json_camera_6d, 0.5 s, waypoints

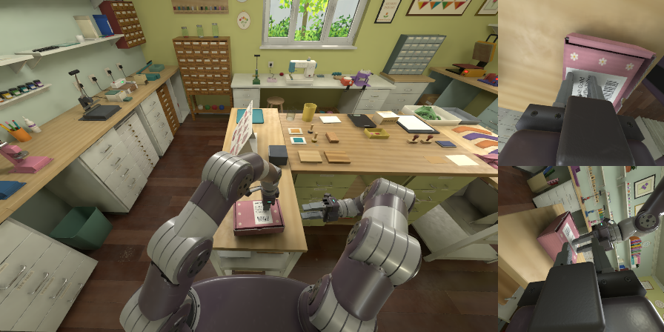R 228 187 675, -99 11 2, -10 -81 -57, 40. L 77 177 764, -1 67 74, 6 74 -67, 30. Base. Camera 740, 0 -72 -70
{"right": {"position": [0.228, 0.187, 0.675], "rotation": [0.045, 0.571, -0.820, -0.097, -0.814, -0.573], "gripper": 0.040}, "left": {"position": [0.077, 0.177, 0.764], "rotation": [0.998, -0.040, 0.047, 0.061, 0.740, -0.670], "gripper": 0.030}, "base": [0.000, 0.000, 0.000]}

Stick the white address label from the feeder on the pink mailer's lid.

{"right": {"position": [0.228, 0.187, 0.675], "rotation": [0.046, 0.571, -0.820, -0.097, -0.814, -0.572], "gripper": 0.040}, "left": {"position": [0.010, 0.150, 0.709], "rotation": [0.998, -0.041, 0.045, 0.060, 0.743, -0.666], "gripper": 0.060}, "base": [0.000, 0.000, 0.000]}
